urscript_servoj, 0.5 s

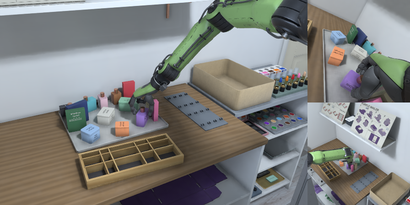R joints -54 76 70 -3 109, 235 -677 58, 0 0 -100, 77 -64 0, 48, tips 15 15 124, 24 79 125, 6 78 125, -10 40 66. Torso joints 807. Base. Camera 626 266 662, -37 -79 -48, -91 41 2
servoj([-0.9452, 1.3279, 1.2179, -0.0567, 1.8981])
rq_move(127)
set_thumb([0.015, 0.015, 0.124])
set_index([0.024, 0.079, 0.125])
set_middle([0.006, 0.078, 0.125])
set_ring([-0.010, 0.040, 0.066])
set_torso([0.807])
set_base([0.000, 0.000, 0.0000])

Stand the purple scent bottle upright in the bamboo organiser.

servoj([-0.9443, 1.3274, 1.2180, -0.0570, 1.8973])
rq_move(170)
set_thumb([0.017, 0.027, 0.124])
set_index([0.021, 0.073, 0.125])
set_middle([0.004, 0.071, 0.126])
set_base([0.000, 0.000, -0.0003])
